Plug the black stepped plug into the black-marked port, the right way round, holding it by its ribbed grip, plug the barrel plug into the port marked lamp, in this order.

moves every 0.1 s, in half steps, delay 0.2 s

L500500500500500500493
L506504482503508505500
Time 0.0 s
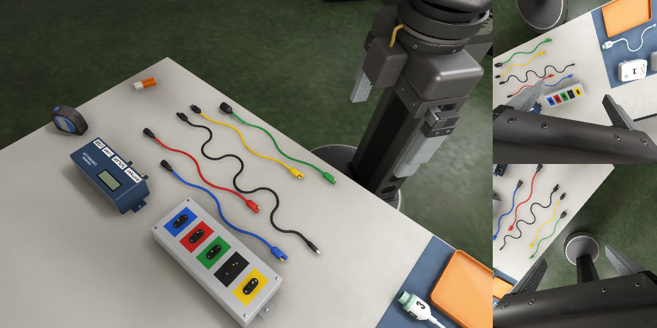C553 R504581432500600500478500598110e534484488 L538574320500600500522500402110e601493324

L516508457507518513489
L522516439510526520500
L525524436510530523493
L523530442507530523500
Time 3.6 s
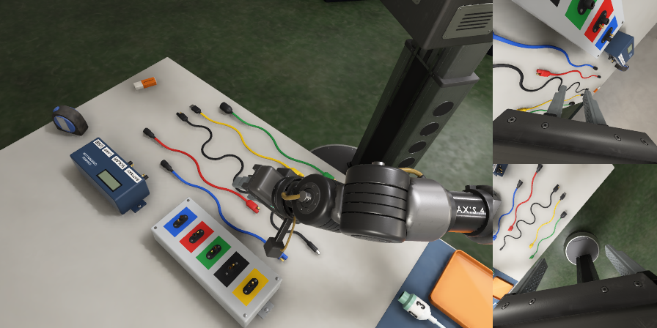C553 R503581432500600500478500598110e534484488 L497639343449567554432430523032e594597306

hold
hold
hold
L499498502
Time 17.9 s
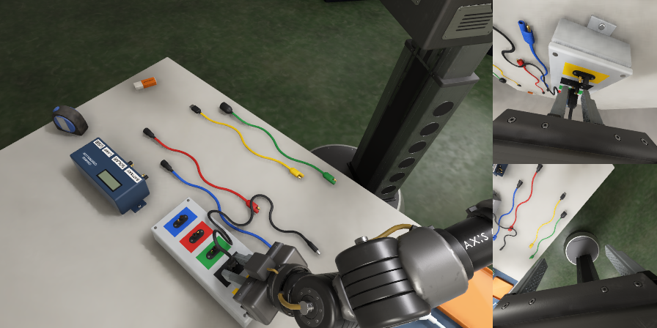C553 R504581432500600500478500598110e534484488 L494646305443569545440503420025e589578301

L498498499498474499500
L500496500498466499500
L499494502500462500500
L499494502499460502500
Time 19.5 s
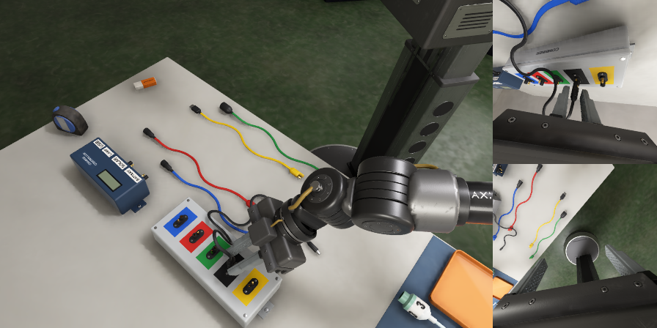C553 R504581432500600500478500598110e534484488 L493643305433570476534501406021e598581300

L498496499500462497500
L498496499498462499500
L500498497498462499500
L500496497498466499500e437508522
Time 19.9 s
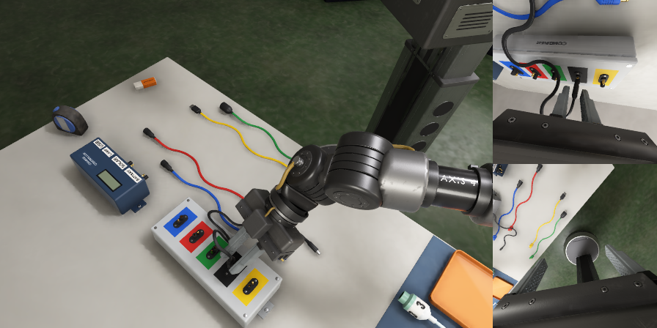C553 R504581432500600500478500598110e534484488 L493642304442571459559501419021e589584302

L500496497500470497500
L498498499501482498500
L500500500
hold
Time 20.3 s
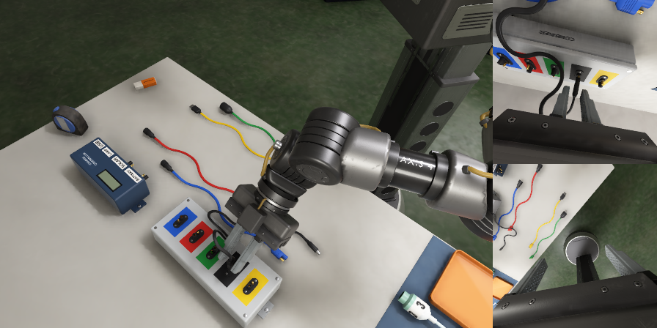C553 R503581432500600500478500598110e534484488 L492641304452571448574501432021e579586306

L503500500498500499478
L500500500
L499500502500500500500
hold
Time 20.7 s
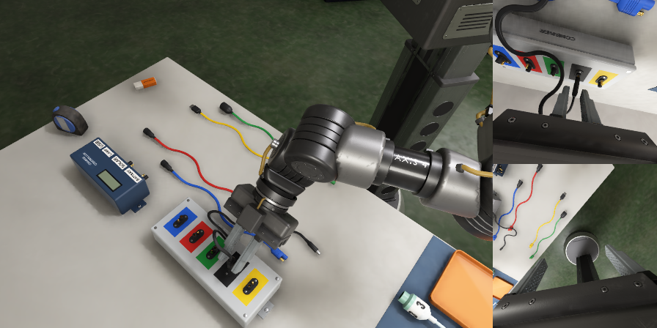C553 R504581432500600500478500598110e534484488 L493642304452571448574500433011e578586306

hold
hold
L500508500
L500514500
L500522500
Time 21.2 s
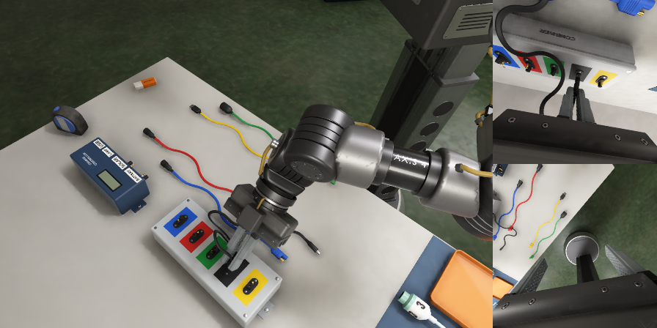C553 R504581432500600500478500598110e534484488 L493641304452571448574500433008e578586306

L500530500
L500536500
L498542499
L498542499
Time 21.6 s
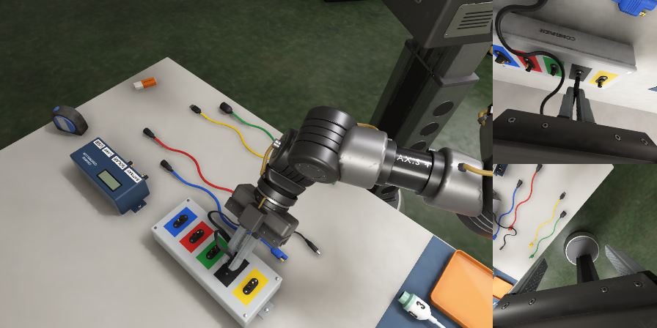C553 R504581433500600500478500598110e534484488 L493642304451569446574501433008e579587306

L498536499
hold
hold
L498520499
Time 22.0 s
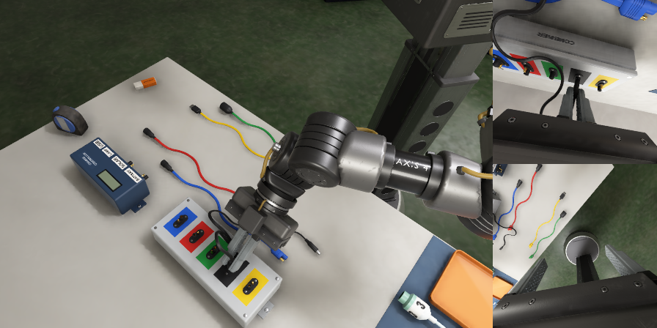C553 R504581433500600500478500598110e534484488 L493643304451569446574501433008e580587306

L498510499
L498500499
L498492499
L498490499
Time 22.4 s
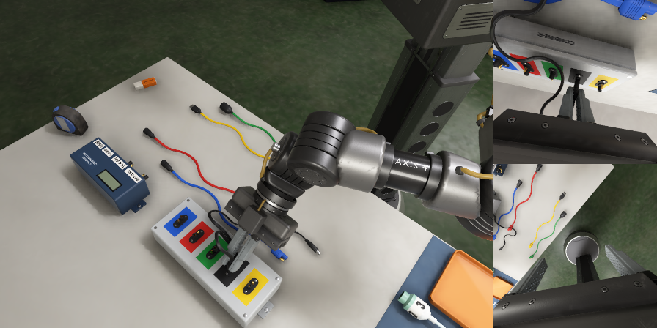C553 R504581432500600500478500598110e534484488 L493643304452570447574500433008e579587306

hold
hold
hold
L500494500
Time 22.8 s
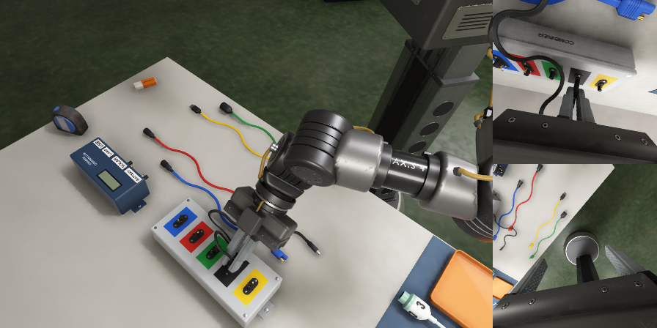C553 R503581432500600500478500598110e534484488 L493643304453571448574500433008e579587306

L500498500499500502516
L500500500
hold
L500502500
L502500501
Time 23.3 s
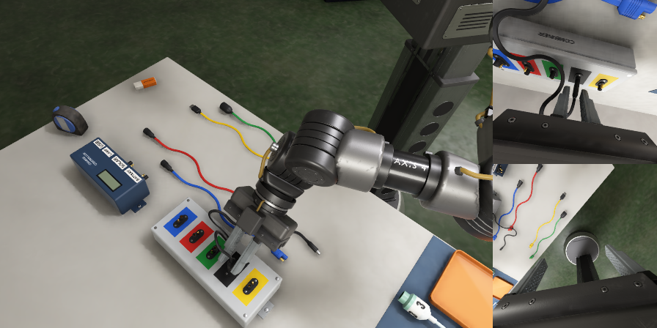C553 R504581432500600500478500598110e534484488 L493643304452571448574500433024e579587306

L512488514
L522476524500502497500
L525472527499512489500e490474497
L524476524499522479500e492458491
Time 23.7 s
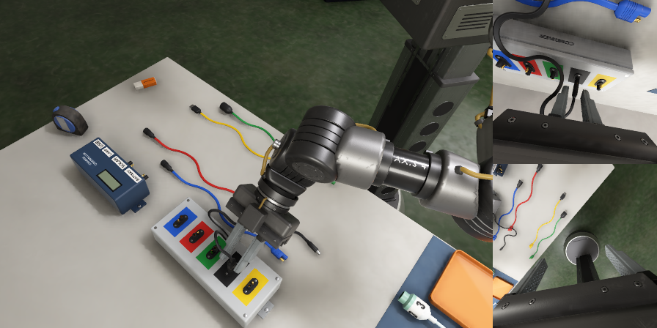C553 R504581432500600500478500598110e534484488 L495641306452571448573500432024e578586306

L527482521500526474500e495452491
L526486518499528472500e496448489
L526490515499528472500e499450489
L526492515499528472510e500454490
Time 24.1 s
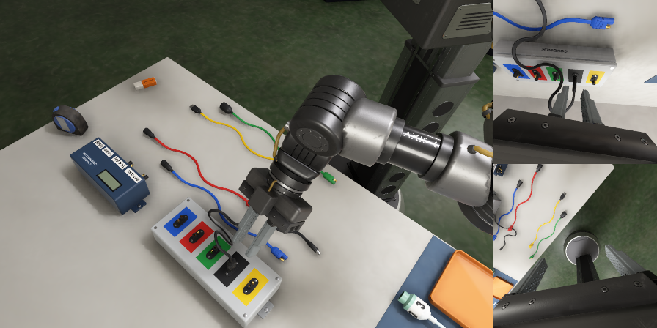C553 R504581432500600500478500598110e534484488 L500637311456578456559488420024e577577304

L526496513499528472500e497458495
L524496511499528472500e497458495
L525498510499528472500e498466496
L525498510501528473500e498466499
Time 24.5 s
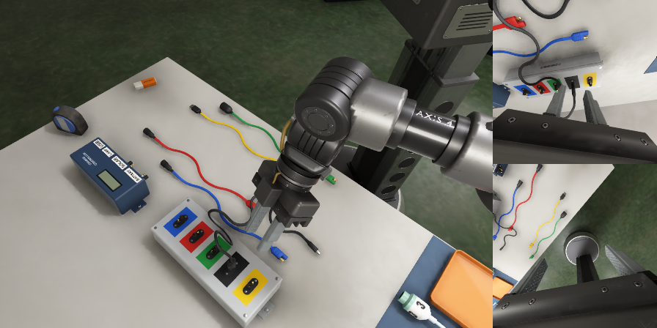C553 R504582432500600500478500598110e534485488 L506636313464586463538478410034e577568303

Re500502500 L525504510500528474500e494470501
L524504508498528473500e490472500
Re504504501 L524502508499528472500e486472505
Re502498501 L522500507499528472500e485468506
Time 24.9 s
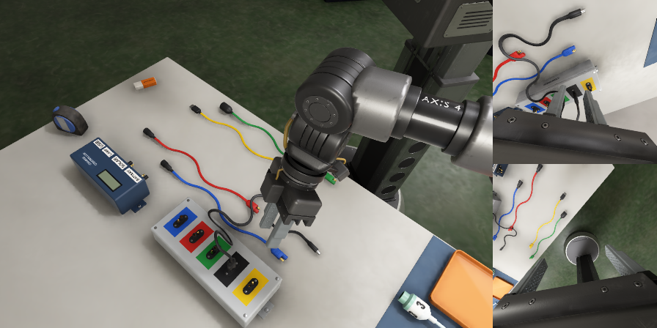C553 R504582432500600500478500598110e534484488 L511637315475592469514472405034e576562303

L523504506498528473500e484472508
L523502506498528473500e484472508
L522502507500528474500e483470509
L524502508501528473500e476468514
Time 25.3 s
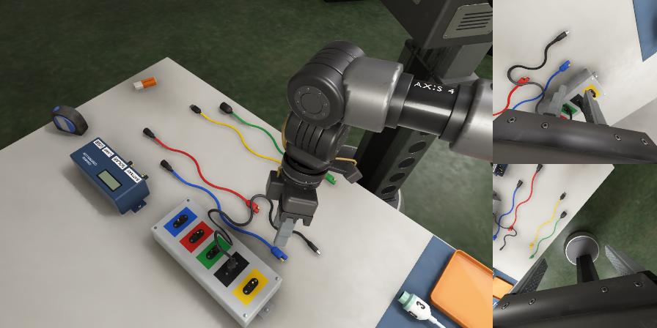C553 R504581432500600500478500598110e534484488 L516637316487595473488471405034e573555305

L525502507499528472500e475462516
L525502507498528473500e468464521
L525504507498528473500e471462521
L527504508498528473500e467462525
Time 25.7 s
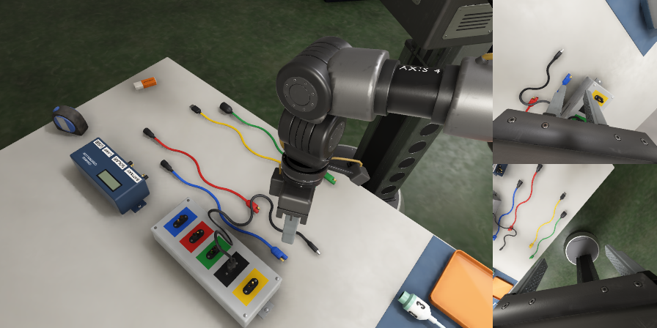C553 R504581432500600500478500598110e534484488 L521638318500596474464476410034e568548308

L527504508499528472500e467468525
L527506508499528472500e466470527
L527510508498528473500e465476528
L527514508500528474500e467490525
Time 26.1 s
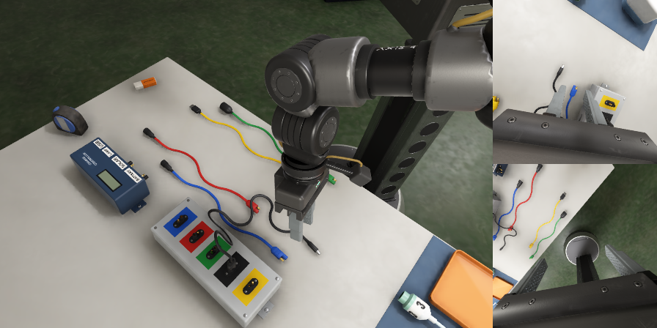C553 R504581432500600500478500598110e534484488 L527639319514595472442485420034e561541313

L528518507500528474500
L526526505500526474500
L522534504499518482500
L515536504499510492500
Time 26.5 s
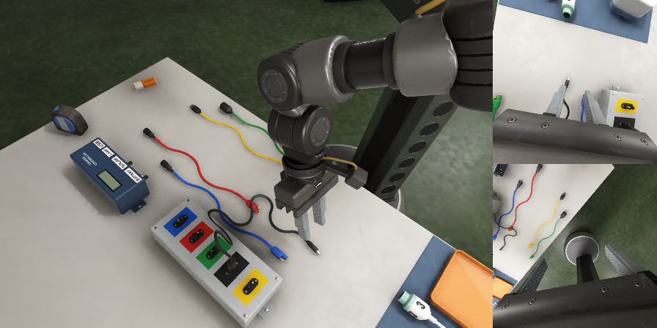C553 R504581432500600500478500598110e534484488 L532643321525591468425497433034e554542318

L509524502500504497500
hold
hold
hold
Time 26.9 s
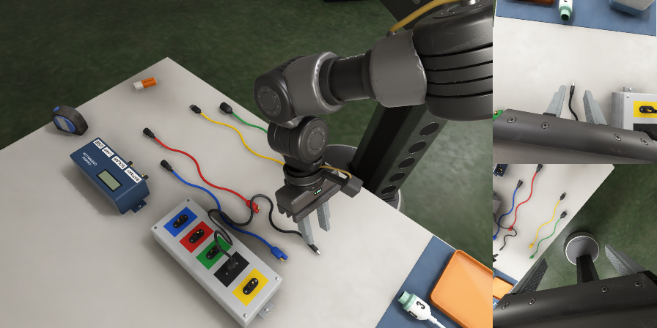C553 R504581432500600500478500598110e534484488 L534648321528590466422500437034e552545319

L499520502
L502542501
L503556500500498500500
L503554500
L502544501
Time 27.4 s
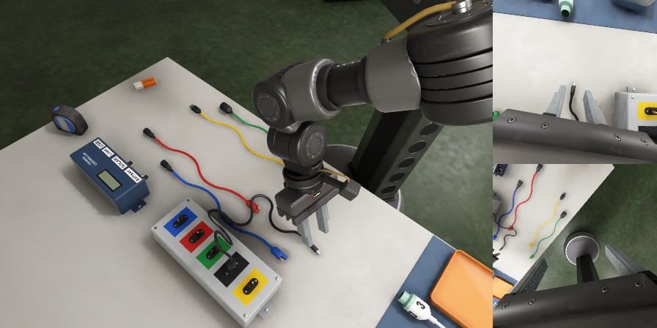C553 R504581432500600500478500598110e534484488 L535653321528590466422500437034e550551320

L502532501
L502516501
hold
R500500500
